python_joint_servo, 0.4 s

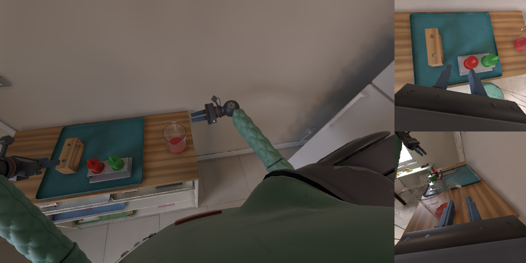R joints -1 27 -2 104 97 -67 108, 660 -247 142, 31 92 -25, 95 -32 -1, 28. L joints 4 8 22 129 36 -110 144, 600 381 245, 45 -31 -84, -56 -83 0, 40. Torso joints 915. Base. Camera 125 -31 824, 53 -24 -82, -41 -91 0
right.servo_j([-0.025, 0.473, -0.029, 1.812, 1.698, -1.176, 1.887])
right.gripper.move(0.028)
left.servo_j([0.062, 0.140, 0.388, 2.250, 0.624, -1.922, 2.515])
left.gripper.move(0.040)
torso.move(0.915)
base.move(0.000, 0.000, 0.000)

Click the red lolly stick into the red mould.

finish()
